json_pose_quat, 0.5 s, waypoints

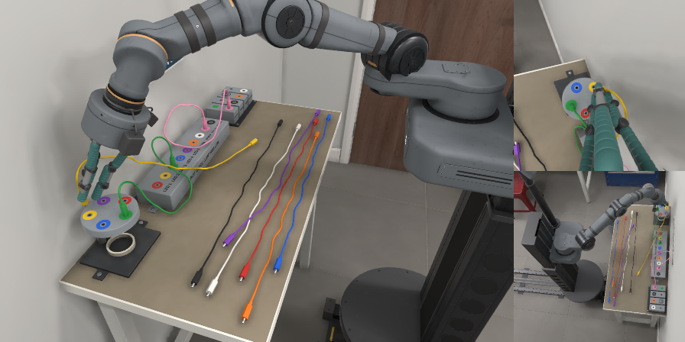R 719 423 171, 43 26 -86, 74 44 50, 15. Base. Camera 234 837 632, 26 -75 -61, -95 -32 -1
{"arm": {"position": [0.719, 0.423, 0.171], "rotation": [0.126, 0.478, 0.839, 0.228], "gripper": 0.015}, "base": [0.000, 0.000, 0.000]}

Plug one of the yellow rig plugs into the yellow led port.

{"arm": {"position": [0.719, 0.423, 0.167], "rotation": [0.124, 0.479, 0.839, 0.228], "gripper": 0.006}}
